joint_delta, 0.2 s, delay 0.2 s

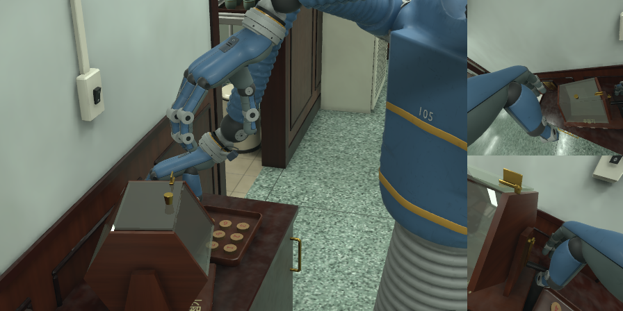R joints 120 -15 -8 107 14 33 33, 776 -262 146, 28 13 -95, 86 -48 18, 63, tips 26 29 198, 37 118 200, 8 118 199, -22 116 194. L joints 138 17 53 90 100 55 -116, 762 59 537, 4 3 -100, -100 6 -4, 122, tips 27 0 198, 37 -147 200, 7 -149 199, -22 -149 194. Torso joints 342. Camera 1316 1286 1146, -39 -81 -45, -89 45 -3

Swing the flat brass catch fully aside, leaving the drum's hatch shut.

R584595503602424533467501t500501501i500501500m500501500r500505500 L487426492507407447544467t500484500i500520500m500519500r500519500
